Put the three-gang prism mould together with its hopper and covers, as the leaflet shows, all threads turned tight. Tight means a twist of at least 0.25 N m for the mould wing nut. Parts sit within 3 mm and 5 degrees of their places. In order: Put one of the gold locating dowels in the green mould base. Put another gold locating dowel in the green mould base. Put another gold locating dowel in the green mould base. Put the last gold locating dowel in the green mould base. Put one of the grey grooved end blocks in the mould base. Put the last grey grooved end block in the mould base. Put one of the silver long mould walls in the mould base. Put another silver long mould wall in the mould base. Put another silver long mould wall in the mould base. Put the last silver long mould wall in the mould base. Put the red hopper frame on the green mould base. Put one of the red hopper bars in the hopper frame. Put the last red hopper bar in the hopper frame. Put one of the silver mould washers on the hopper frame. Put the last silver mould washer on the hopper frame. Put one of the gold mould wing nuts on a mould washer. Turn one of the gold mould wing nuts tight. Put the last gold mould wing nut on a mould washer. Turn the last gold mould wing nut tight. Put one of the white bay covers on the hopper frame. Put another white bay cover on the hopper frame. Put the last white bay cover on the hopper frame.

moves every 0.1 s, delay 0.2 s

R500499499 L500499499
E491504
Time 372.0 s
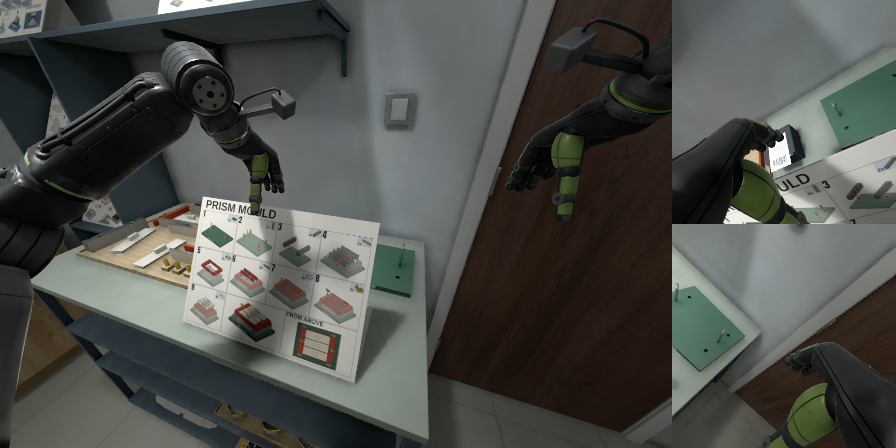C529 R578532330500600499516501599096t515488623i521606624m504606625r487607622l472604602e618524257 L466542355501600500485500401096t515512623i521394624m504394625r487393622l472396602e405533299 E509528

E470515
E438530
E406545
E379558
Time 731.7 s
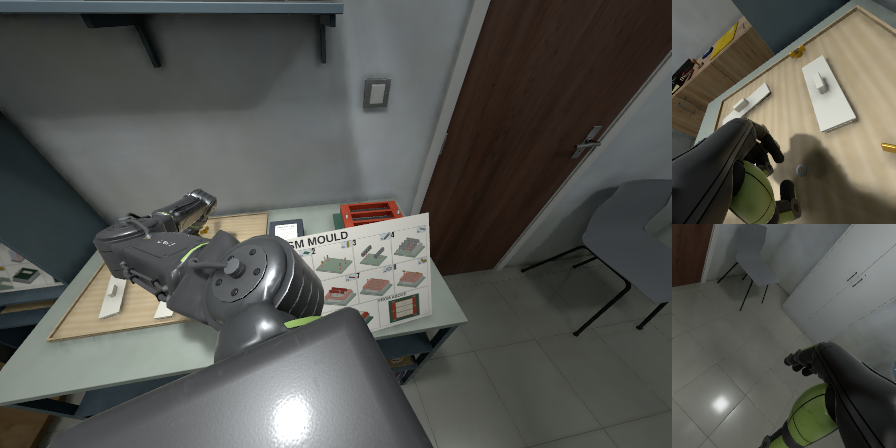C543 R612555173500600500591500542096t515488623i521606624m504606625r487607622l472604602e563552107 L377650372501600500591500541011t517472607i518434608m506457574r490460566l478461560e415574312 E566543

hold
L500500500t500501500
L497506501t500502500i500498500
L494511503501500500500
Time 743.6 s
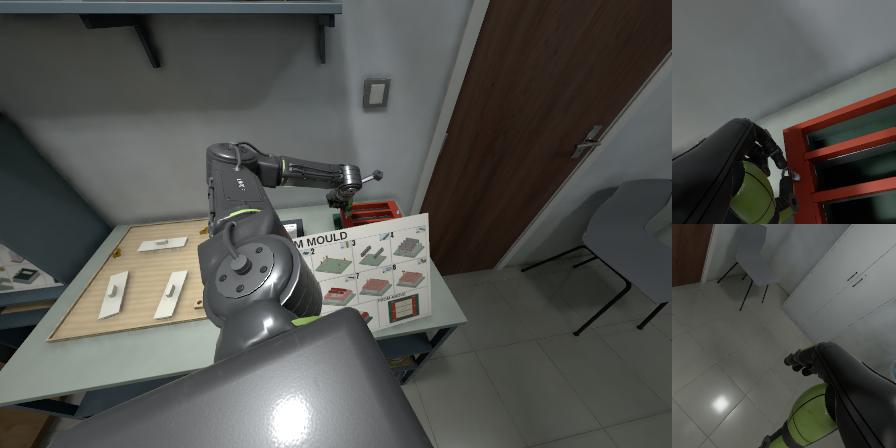C543 R612556173500600500591500542096t515488623i521606624m504606625r487607622l472604602e562552107 L510633404513599495538491408003t517468607i518443609m506456564r490458558l478459552e449556350 E566543

hold
Lt500495496i501505498r499499499
L500499499
L500500499
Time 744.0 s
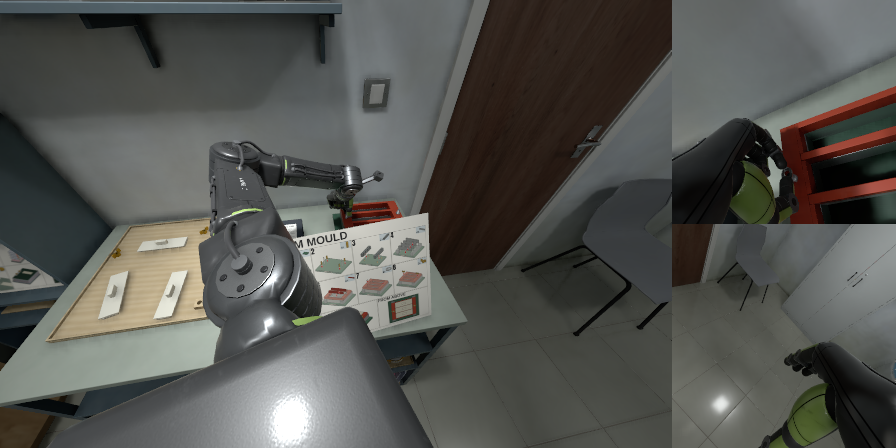C543 R612556173500600500591500542096t515488623i521606624m504606625r487607622l472604602e562552107 L510633404513599495538491408003t517467607i518442609m506456564r490458557l478459552e449556350 E566543

L500501499
L500501499
Lt500497498i501507496
L500500499
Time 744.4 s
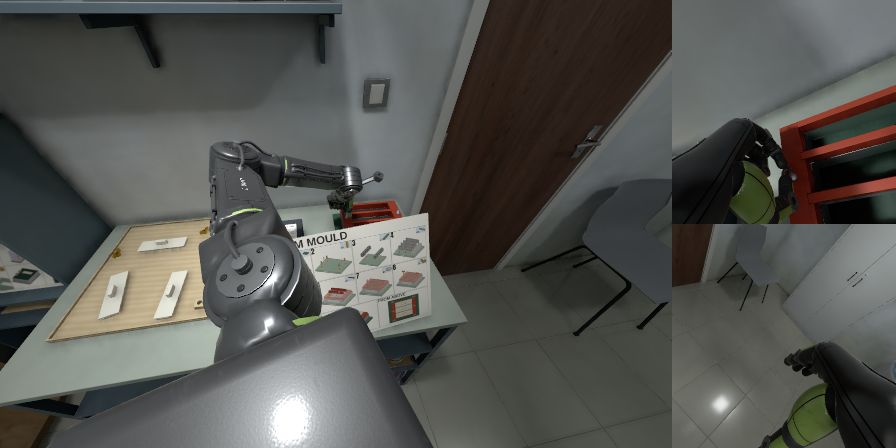C543 R612556173500600500591500542096t515488623i521606624m504606625r487607622l472604602e562552107 L510634404513599495538491408003t517466606i518442610m506456564r490458557l478459552e449556350 E566543

hold
hold
L500499500
L500500500
hold
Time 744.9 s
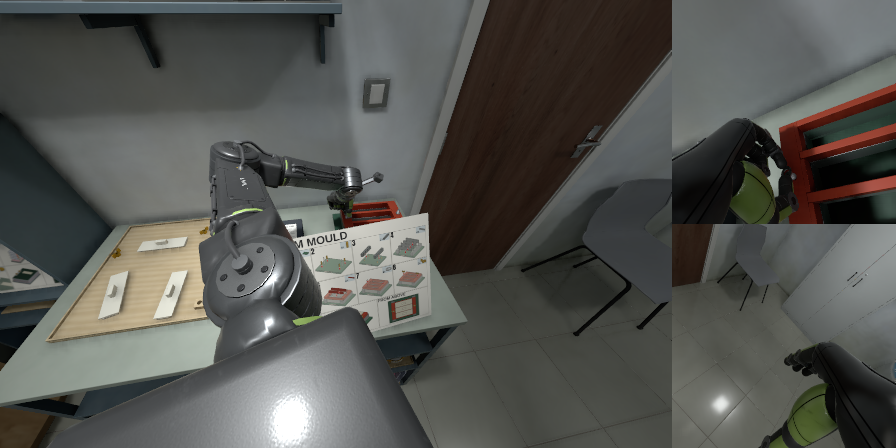C543 R612556173500600500591500542096t515488623i521606624m504606625r487607622l472604602e562552107 L510634404513599495538491408003t517466606i518442610m506456564r490458557l478459552e449556351 E566543

L500501499
L500502500t499498499
L500499500
hold
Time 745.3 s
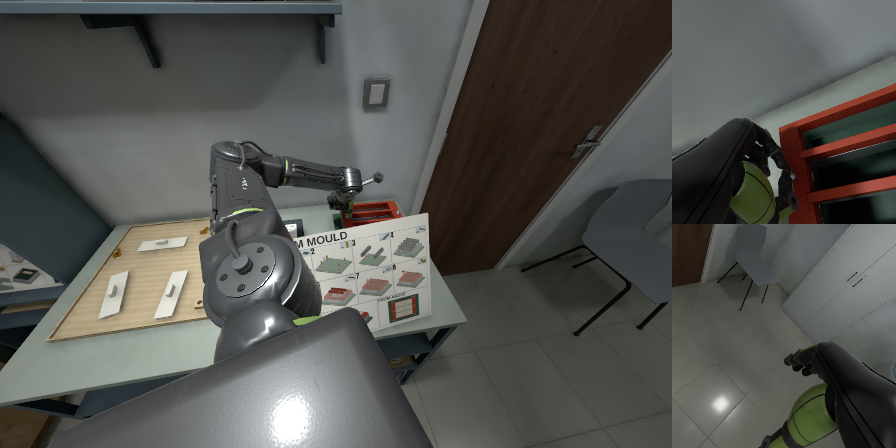C543 R612556173500600500591500542096t515488623i521606624m504606625r487607622l472604602e562552107 L510634404513599495538491408003t517466606i518442610m506456564r490458557l478459552e450556351 E566543

Lt501497498i501507496
hold
hold
hold
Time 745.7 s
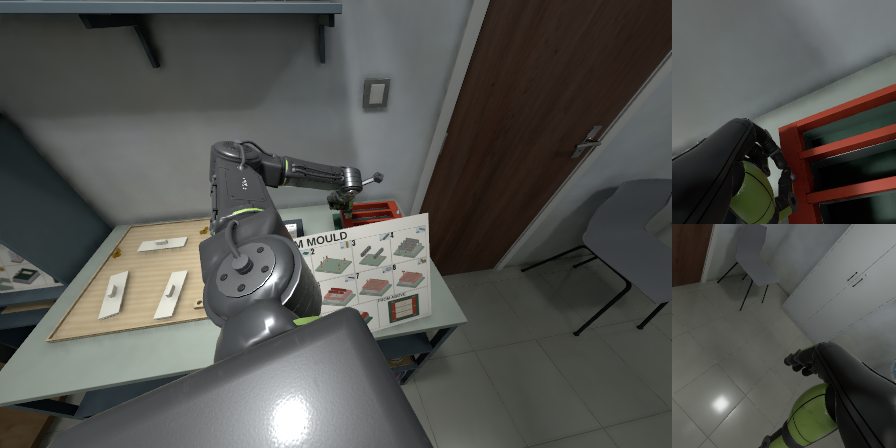C543 R612556173500600500591500542096t515488623i521606624m504606625r487607622l472604602e562552107 L510634404513599495538491408002t518466606i518443610m506456564r490458557l478459552e449556351 E566543

L498494498
L495489497
L493489496
L493491495
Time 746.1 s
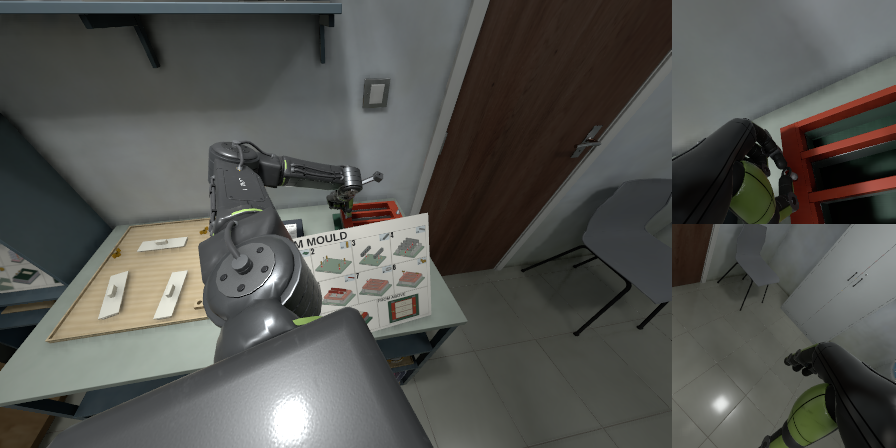C543 R612556173500600500591500542096t515488623i521606624m504606625r487607622l472604602e562552107 L509632403513599495538491408002t518466606i518443610m506456564r490458557l478459552e447557350 E566543

hold
L499498499
hold
hold
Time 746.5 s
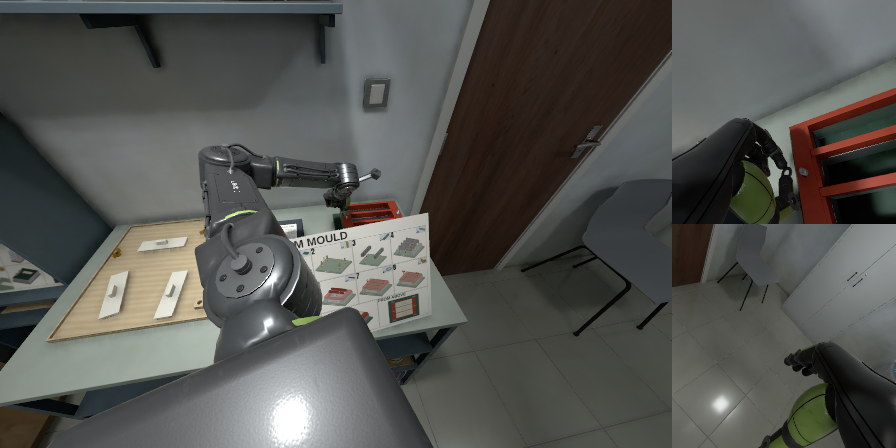C543 R612556173500600500591500542096t515488623i521606624m504606625r487607622l472604602e562552107 L507630402513599496538491408002t518466606i518443610m506456564r490458557l478459552e445557348 E566543

L504501501499500502500
L508503503498500504500
L508506503499500504500
L505508502499500503500
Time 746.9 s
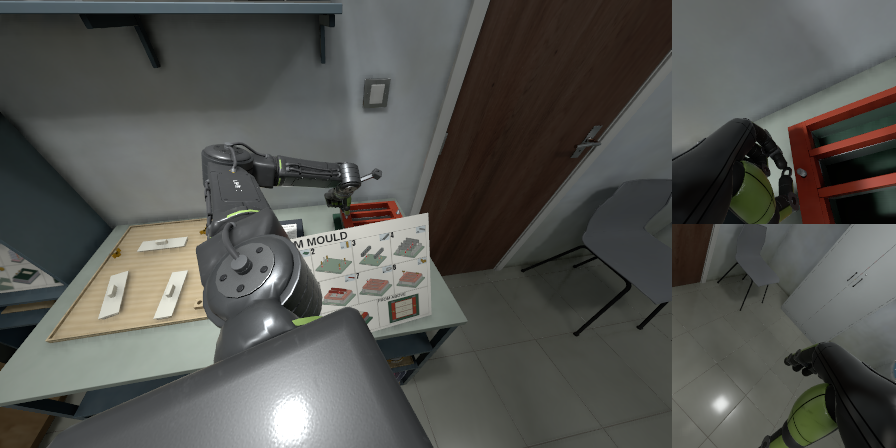C543 R612556173500600500591500542096t515488623i521606624m504606625r487607622l472604602e562552107 L509631403510599494538491408002t518466606i518443610m506456564r490458557l478459552e449556350 E566543

L502505501
hold
hold
L500499499
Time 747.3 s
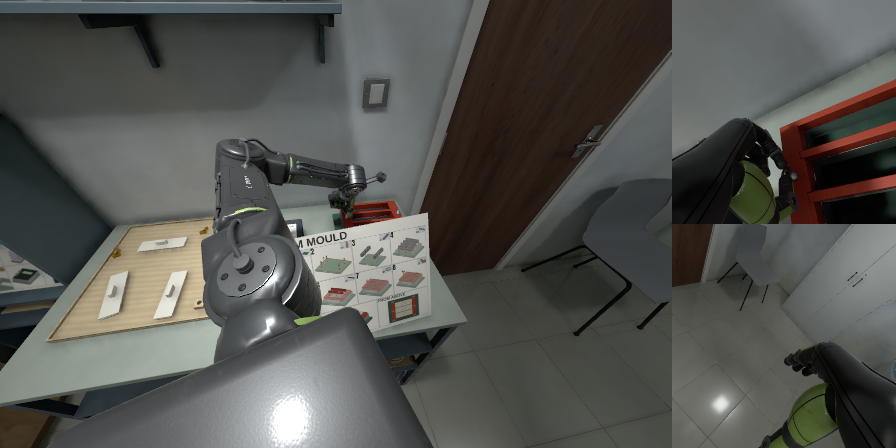C543 R612556173500600500591500542096t515488623i521606624m504606625r487607622l472604602e562552107 L510633404507599493539491408002t518466606i518443610m506456564r490458557l478459552e452556352 E566543

L500500499
hold
L500500499
L500501499
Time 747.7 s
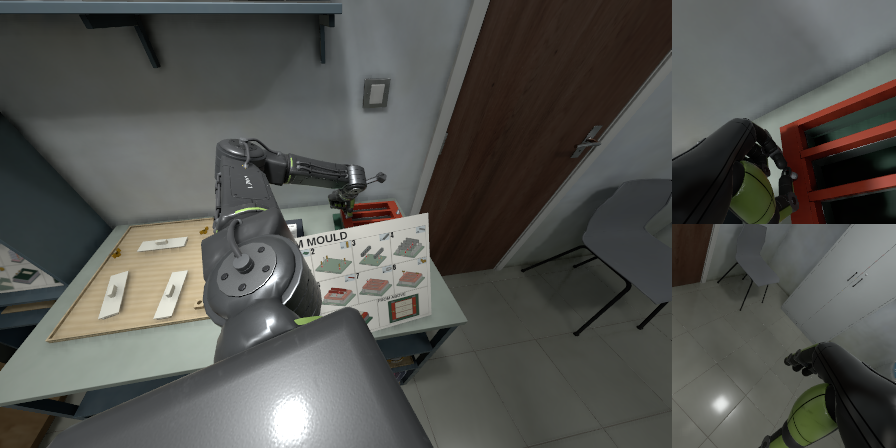C543 R612556173500600500591500542096t515488623i521606624m504606625r487607622l472604602e562552107 L510633404507599493539491408002t518466606i518443610m506456564r490458557l478459552e452556352 E566543

hold
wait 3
L500500499
Lt499496498
L500501499
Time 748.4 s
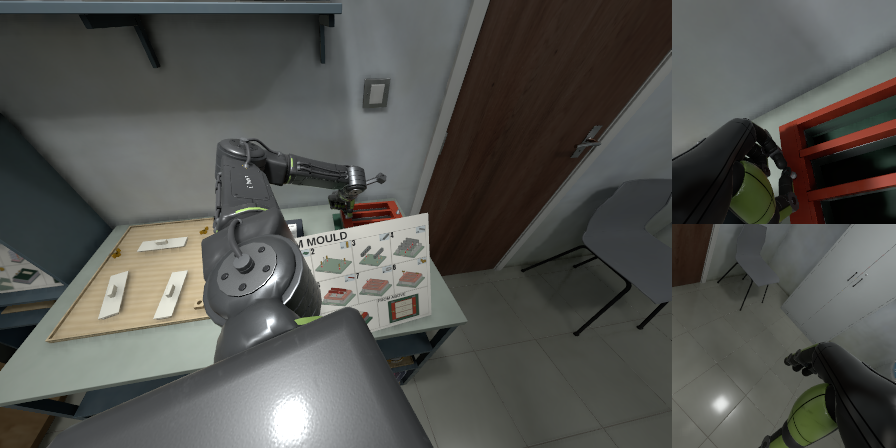C543 R612556173500600500591500542096t515488623i521606624m504606625r487607622l472604602e562552107 L510634404507599493539491408002t518466606i518443610m506456564r490458557l478459552e452556352 E566543

L500501499
L500502499
L500503499
L500504499
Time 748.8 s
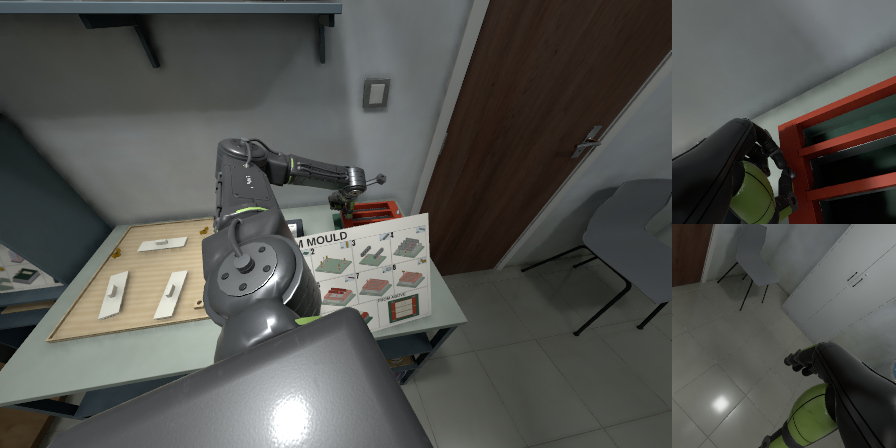C543 R612556173500600500591500542096t515488623i521606624m504606625r487607622l472604602e562552107 L510635404507599493539491408002t517466606i518443610m506456564r490458557l478459552e452556352 E566543

L500503499
L500503499
L500504499
L500504499
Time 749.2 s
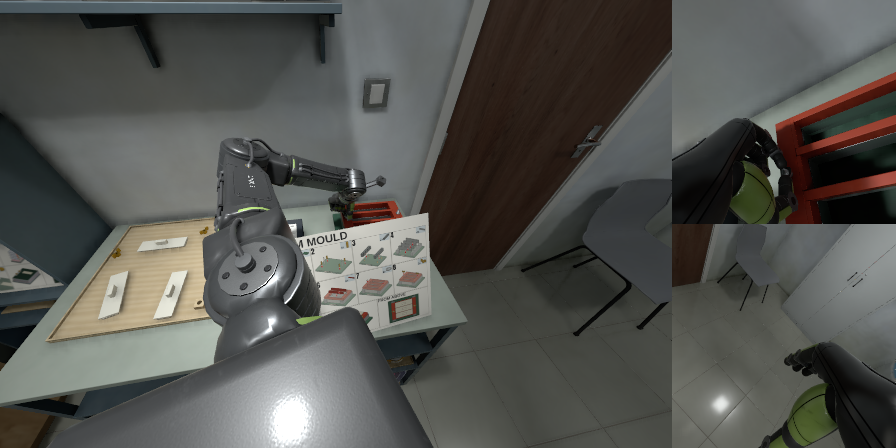C543 R612556173500600500591500542096t515488623i521606624m504606625r487607622l472604602e562552107 L510637404507599493539491408002t517466606i518443610m506456564r490458557l478459552e453555352 E566543

L500498499
hold
hold
hold
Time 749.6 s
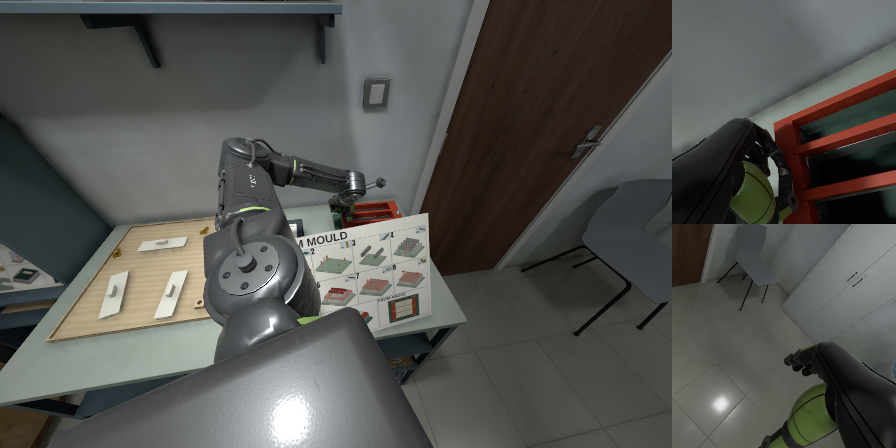C543 R612556173500600500591500542096t515488623i521606624m504606625r487607622l472604602e562552107 L510638404507599493539491408002t517466606i518442610m506456564r490458557l478459552e454555352 E566543

hold
hold
L499489499
L498480499
L494480497
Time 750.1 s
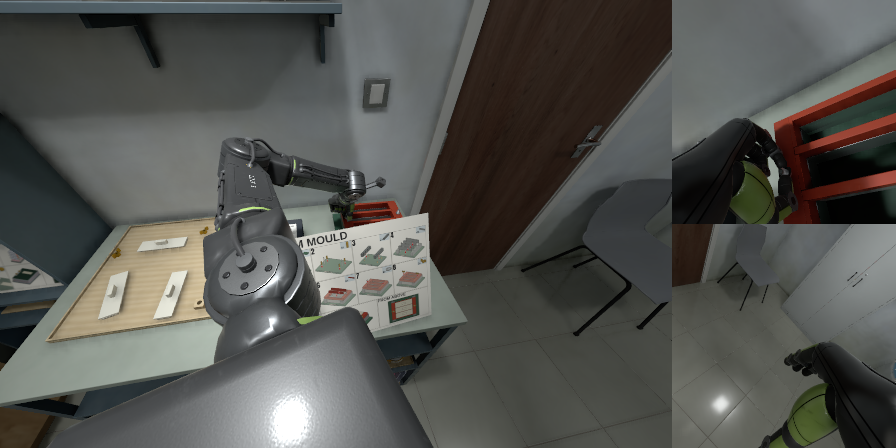C543 R612556173500600500591500542096t515488623i521606624m504606625r487607622l472604602e562552107 L510637403507599493539491408002t517466606i518442610m506456564r490458557l478459552e453555352 E566543

L490486496501500501500
L493492497
hold
L500499500
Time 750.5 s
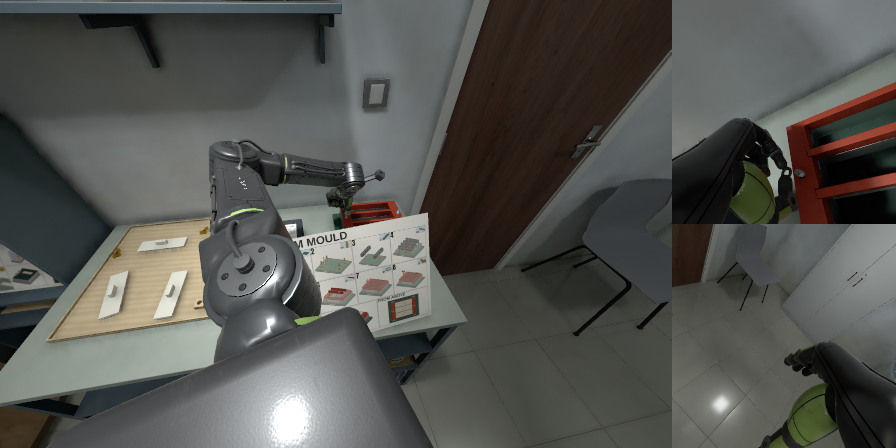C543 R612556173500600500591500542096t515488623i521606624m504606625r487607622l472604602e562552107 L507630403507600494539492408002t517466606i518442610m506456564r490458557l478459552e448556350 E566543

hold
L501500500
L505502502
L509505503501500502500
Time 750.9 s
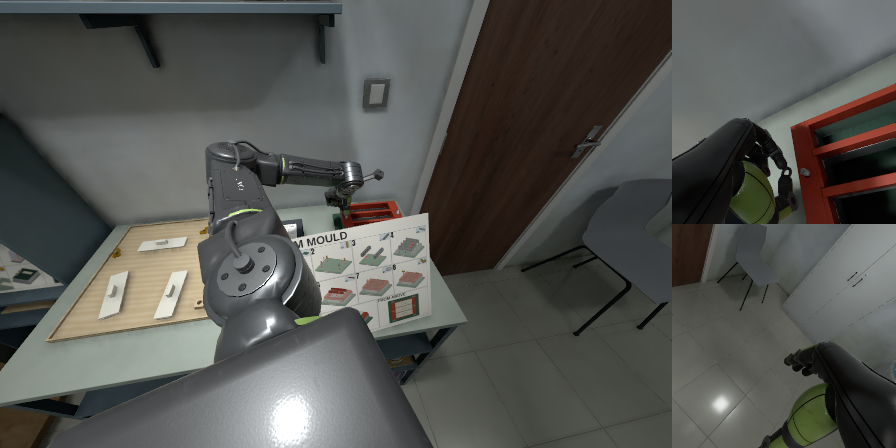C543 R612556173500600500591500542096t515488623i521606624m504606625r487607622l472604602e562552107 L507630403507600494539492408002t517466606i518442610m506456564r490458557l478459552e448556350 E566543

L508507503
L505507502
L501504500
hold
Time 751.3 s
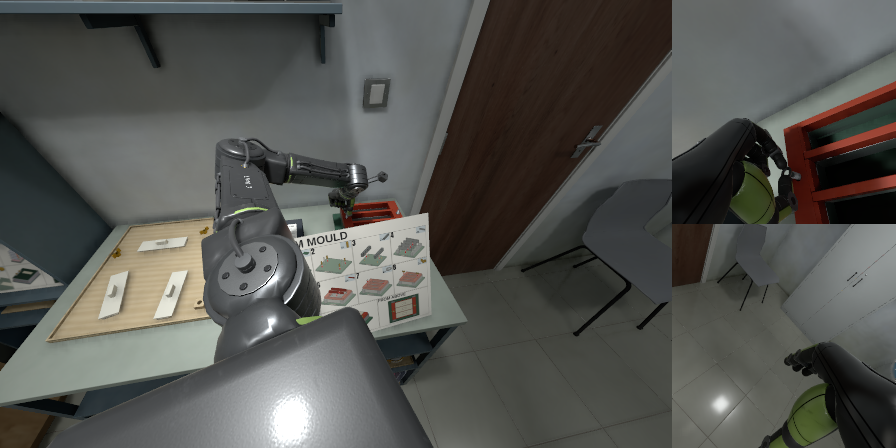C543 R612556173500600500591500542096t515488623i521606624m504606625r487607622l472604602e562552107 L510633404505600495539493408002t517466606i518442610m506456564r490458557l478459552e453555352 E566543

L499499499
hold
hold
L500500500
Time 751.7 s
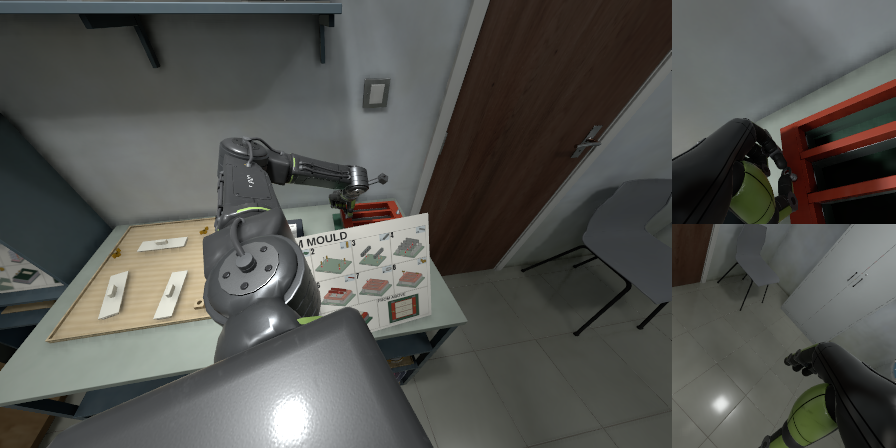C543 R612556173500600500591500542096t515488623i521606624m504606625r487607622l472604602e562552107 L510633404505600495539493408002t517466606i518442610m506456564r490458557l478459552e453555352 E566543

hold
L500500499
L499500499
L500500499
L500500499
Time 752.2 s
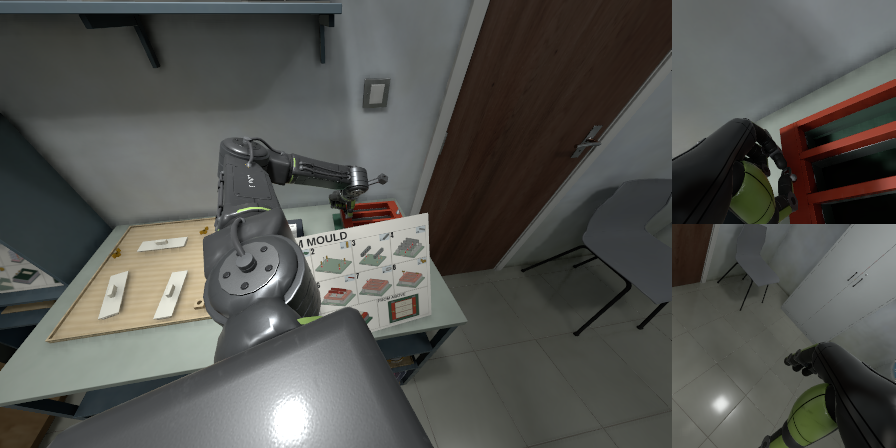C543 R612556173500600500591500542096t515488623i521606624m504606625r487607622l472604602e562552107 L510634404505600495539493408002t517466606i518442610m506456564r490458557l478459552e453555352 E566543

L500500500
hold
L500499500
hold
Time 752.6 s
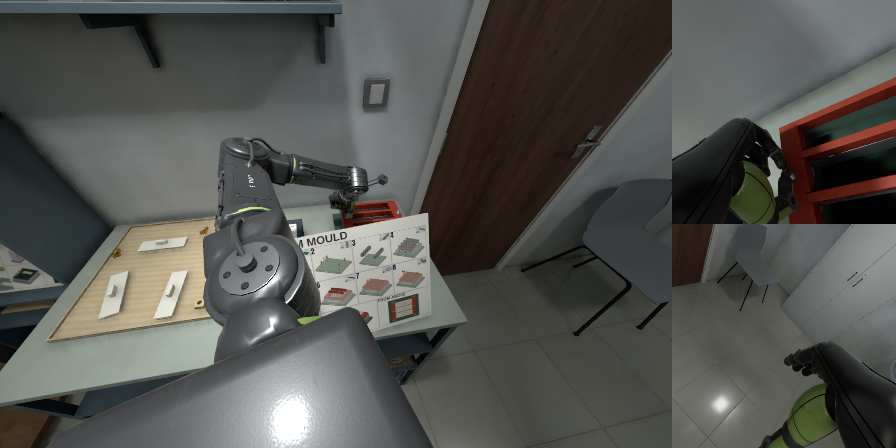C543 R612556173500600500591500542096t515488623i521606624m504606625r487607622l472604602e562552107 L510634404505600495539493408002t517466606i518442610m506456564r490458557l478459552e454555353 E566543

hold
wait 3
L497495499
L494490498500500501500
L493489496
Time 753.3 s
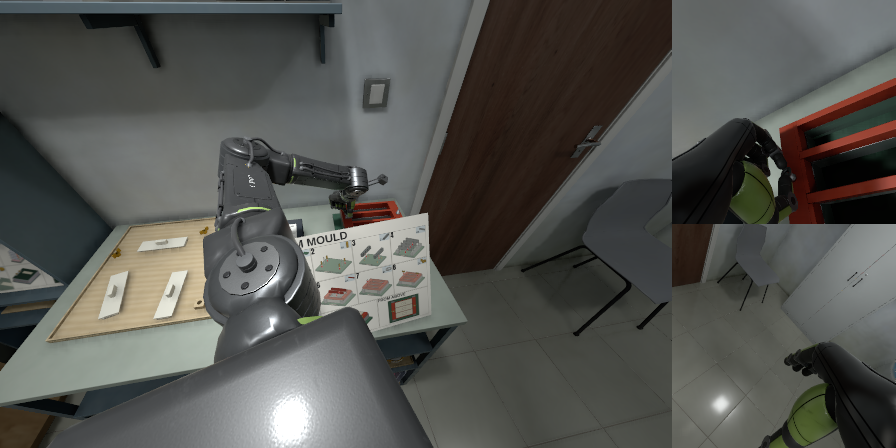C543 R612556173500600500591500542096t515488623i521606624m504606625r487607622l472604602e562552107 L510633404505600495539493408002t517466606i518442610m506456564r490458557l478459552e453555352 E566543

L492492495
L495495497
hold
hold
